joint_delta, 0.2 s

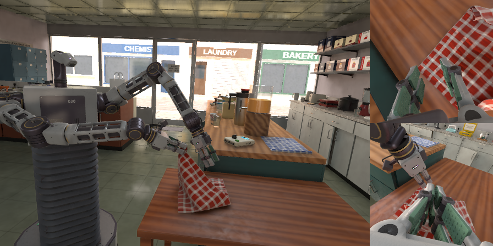R joints 76 -18 -72 47 -89 36 -21, 630 419 968, 20 88 -43, 95 -27 -13, 3. L joints -33 138 -5 93 103 -30 47, 635 605 872, 42 31 -86, 40 -91 -13, 44. Torso joints 228. Camera 1437 -128 1295, -80 56 -21, 56 83 5

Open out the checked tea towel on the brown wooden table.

R500501501501501500500497 L455457569433567411463500
